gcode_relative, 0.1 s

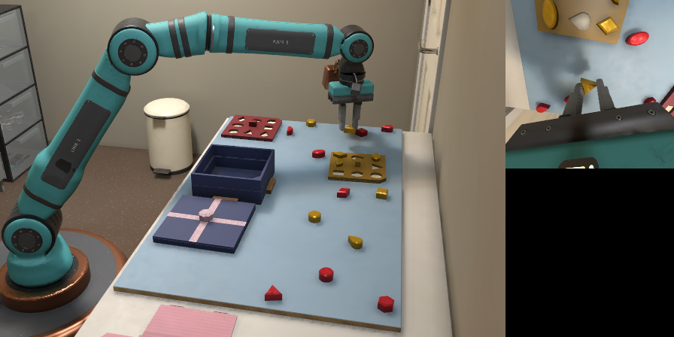R 847 403 70, 0 0 -100, -84 -54 0, 26. Base. Camera 1129 -1039 695, -32 83 -46, 93 36 -1

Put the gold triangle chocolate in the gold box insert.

G91 G1 X14.3 Y-18.8 Z-0.3 A0.0 B0.1 C5.5 S23.4
